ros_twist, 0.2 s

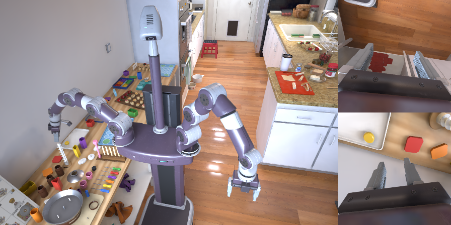R -24 -751 140, 11 -23 -97, 86 51 -3, 43. L 295 457 293, 0 0 -100, 0 100 0, 94. Base. Camera 927 330 1154, -79 -22 -58, -23 97 -5

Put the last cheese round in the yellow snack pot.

right_twist: {linear: {x: -0.190, y: -0.037, z: -0.116}, angular: {x: 0.01, y: -0.07, z: -0.68}}
right_gripper: {position: 0.043}
left_twist: {linear: {x: 0.000, y: 0.000, z: 0.000}, angular: {x: 0.00, y: 0.00, z: 0.00}}
left_gripper: {position: 0.094}
cmd_vel: {linear: {x: 0.000, y: 0.000}, angular: {z: 0.00}}
